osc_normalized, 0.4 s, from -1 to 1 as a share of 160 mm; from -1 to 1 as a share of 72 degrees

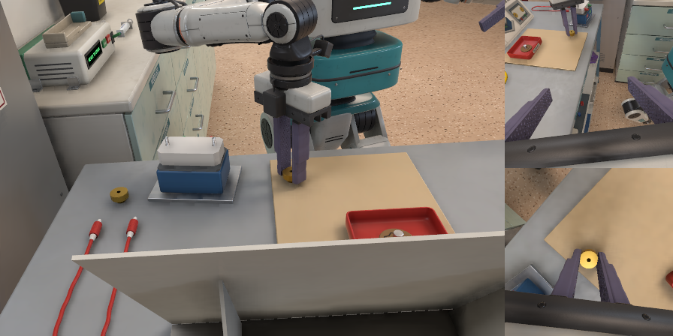R 482 -346 27, 0 0 -100, 94 34 0, 27. L 451 110 188, -9 -82 -56, -100 4 9, 128. Camera 1065 -589 449, -80 24 -55, 32 95 -6

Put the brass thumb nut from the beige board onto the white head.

[0.000, -0.001, 0.295, 0.001, 0.004, 0.177, 0.73, 0.000, 0.000, 0.000, 0.000, 0.000, 0.000, -1.00]
